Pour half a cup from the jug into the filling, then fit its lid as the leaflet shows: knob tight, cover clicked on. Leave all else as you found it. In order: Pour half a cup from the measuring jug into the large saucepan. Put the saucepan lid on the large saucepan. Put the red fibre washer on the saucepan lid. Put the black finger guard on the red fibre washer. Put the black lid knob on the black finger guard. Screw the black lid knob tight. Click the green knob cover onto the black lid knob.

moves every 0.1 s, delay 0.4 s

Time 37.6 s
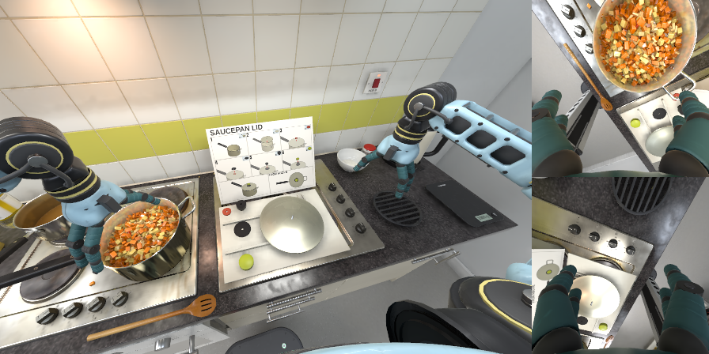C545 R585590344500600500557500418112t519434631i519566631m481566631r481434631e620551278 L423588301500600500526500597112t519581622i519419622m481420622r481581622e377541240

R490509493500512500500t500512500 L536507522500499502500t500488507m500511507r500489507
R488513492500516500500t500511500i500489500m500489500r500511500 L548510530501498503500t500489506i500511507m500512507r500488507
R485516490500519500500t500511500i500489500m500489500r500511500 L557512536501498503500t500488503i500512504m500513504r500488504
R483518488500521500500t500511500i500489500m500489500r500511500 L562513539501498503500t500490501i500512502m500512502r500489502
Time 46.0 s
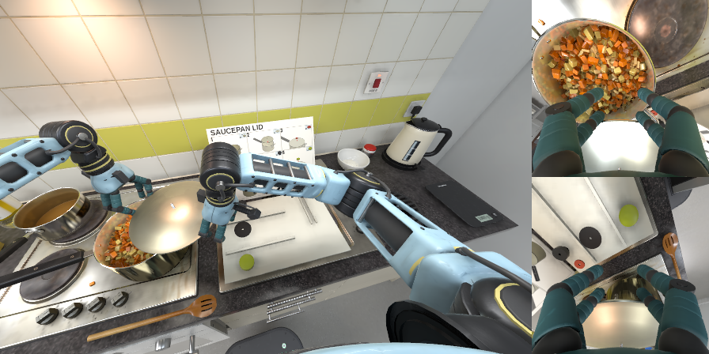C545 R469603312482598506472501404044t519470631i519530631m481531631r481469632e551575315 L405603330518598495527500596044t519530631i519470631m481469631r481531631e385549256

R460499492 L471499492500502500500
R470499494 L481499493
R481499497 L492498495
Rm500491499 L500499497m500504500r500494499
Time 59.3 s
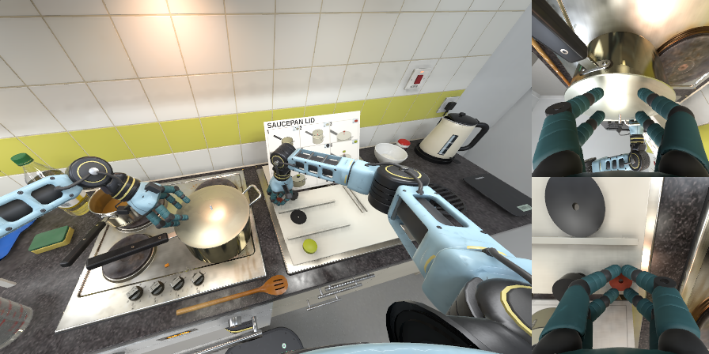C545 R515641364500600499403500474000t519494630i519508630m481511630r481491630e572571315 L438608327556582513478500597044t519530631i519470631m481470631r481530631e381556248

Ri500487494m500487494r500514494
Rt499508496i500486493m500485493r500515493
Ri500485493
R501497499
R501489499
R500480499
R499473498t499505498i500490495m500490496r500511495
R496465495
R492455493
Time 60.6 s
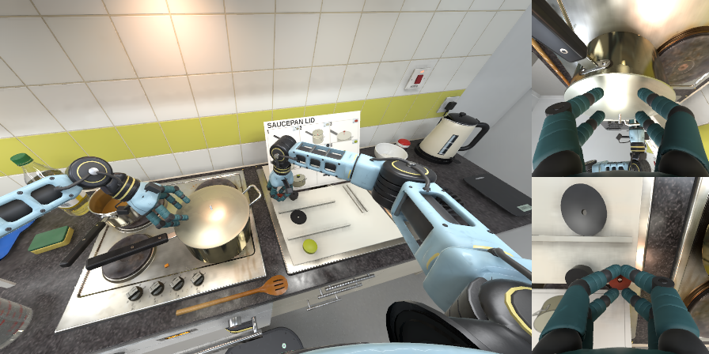C545 R514632363500600500403500474000t519495630i519507631m481509630r481490631e574568315 L438608327556582513478500598044t519530631i519470631m481470631r481530631e380556248

R454443472t499508496m500486493
R443459466
R436476462
R432489460
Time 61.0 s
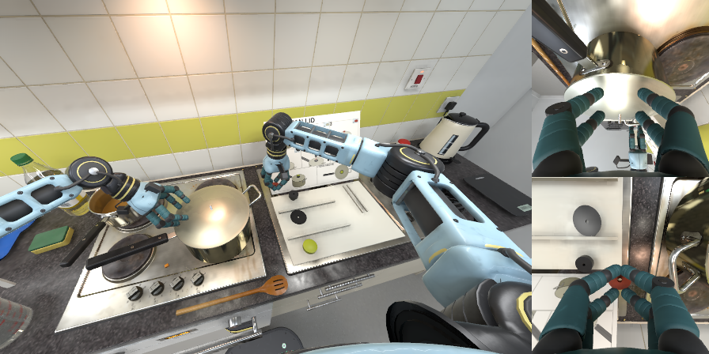C545 R508612359500600500403500475000t520495630i519507631m481509630r481490631e573561317 L438608327556582513478500597044t519530631i519470631m481470631r481530631e380556248

R435498461t499507497i500488494m500488495r500513494
R442502464t499505498i500490495m500491496r500511495
R449505468t499506497i500489494m500489495r500512494
R454507472t499507496i500487493m500488494r500514493
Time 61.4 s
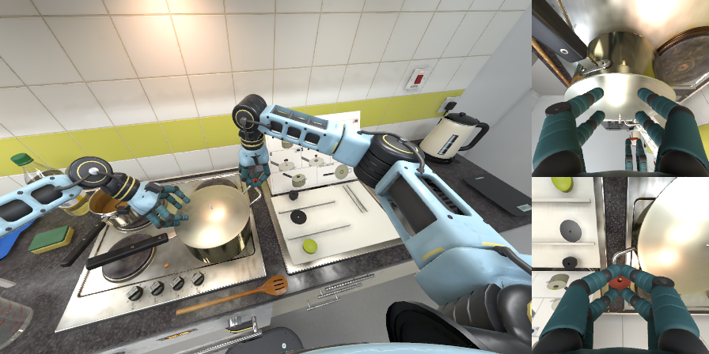C545 R490599349501600500403501475000t520495630i519507631m481509630r481490631e561555319 L438608327556582513478500597044t519530631i519470631m481470631r481530631e381556248

R460508475t499508496i500485492m500486493r500516492
R468508479
R478506485
R488503491t499507497i500488494m500488495r500513494
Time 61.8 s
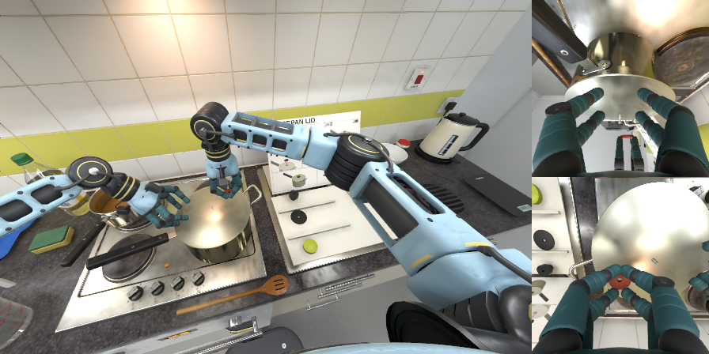C545 R471599338501600500403501475000t520495630i519507630m481509630r481490631e545554318 L438608327556582513478500597044t519530631i519470631m481470631r481530631e381556248

R496501496t499505498i500490495m500491496r500511495
hold
hold
hold
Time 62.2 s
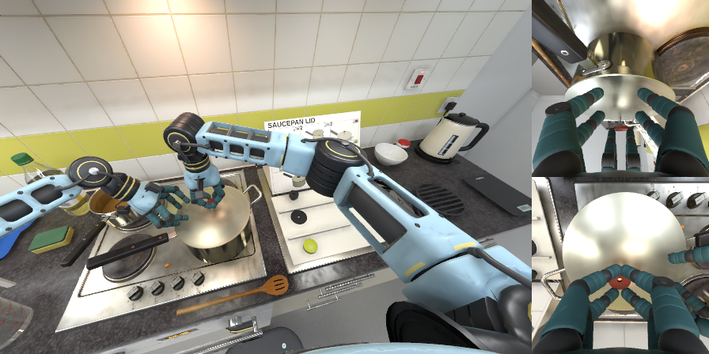C545 R460602332501600500403501475000t520495630i519507630m481509630r481490631e535555316 L438608327556582513478500597044t519530631i519470631m481470631r481530631e381556248

hold
hold
hold
R503499499
hold
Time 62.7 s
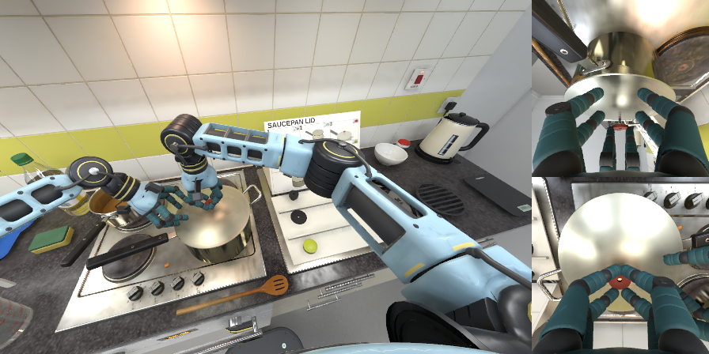C545 R459602332501600500403501475000t520495630i519507630m481509630r481490631e534555315 L438608327556582513478500597044t519530631i519470631m481470631r481530631e381556248

hold
hold
hold
R501500499
R500501498
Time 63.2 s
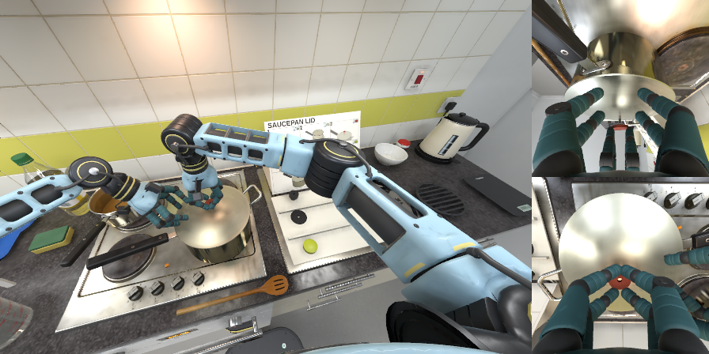C545 R460602332501600500403501475000t520495630i519507630m481509630r481490631e534555315 L438608327556582513478500597044t519530631i519470631m481470631r481530631e381556248

R500503498
R501505498
R502506498
R502507499
R502507499
R501507499
R501507499
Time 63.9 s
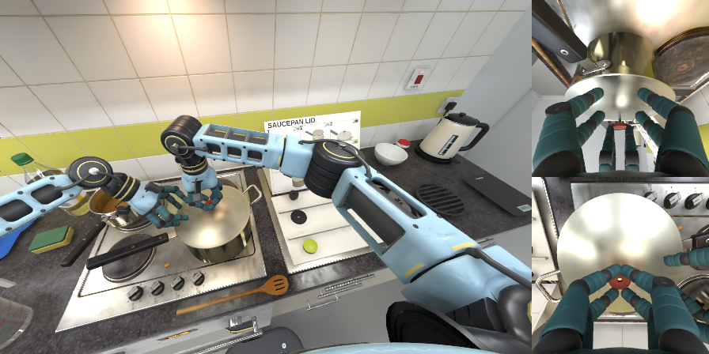C545 R459603331501600500403501475000t520495630i519507630m481509630r481490631e534556315 L438608327556582513478500597044t519530631i519470631m481470631r481530631e381556248

R501507499
R502506499
R502505499
R502504499
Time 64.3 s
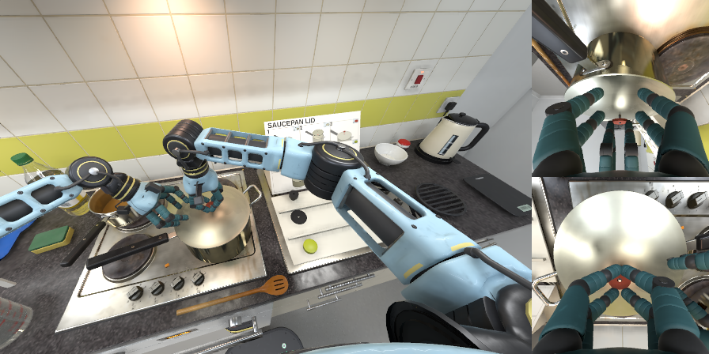C545 R459605331501600500403501475000t520495630i519507630m481509630r481490631e534557315 L438608327556582513478500597044t519530631i519470631m481470631r481530631e381556248

R502503499
R501503499
hold
R501499499t499507497i500488494m500488495r500513494
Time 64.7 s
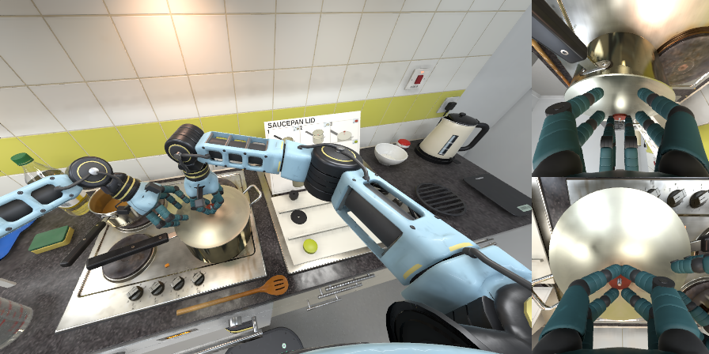C545 R459608331501600500403501475000t520495630i519507630m481509630r481490631e534558315 L438608327556582513478500597044t519530631i519470631m481470631r481530631e381556248

Ri500487494r500514494
Rm500488494
hold
hold
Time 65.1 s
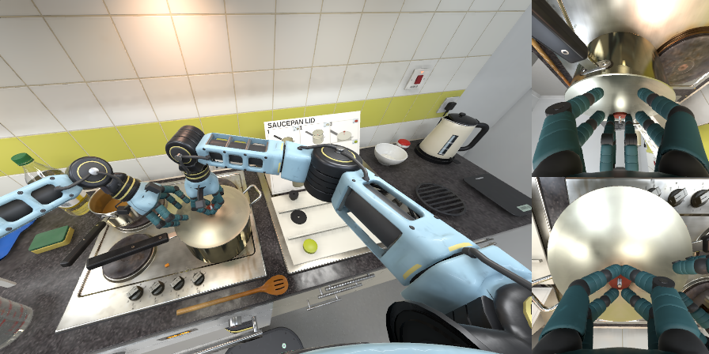C545 R459608332501600500403501475000t520495630i519507630m481508630r481490631e534558315 L438608327556582513478500597044t519530631i519470631m481470631r481530631e381556248

hold
hold
Rt499497500i500497498m500498498r500504497
Rt499477503i500520502m500519502r500482501
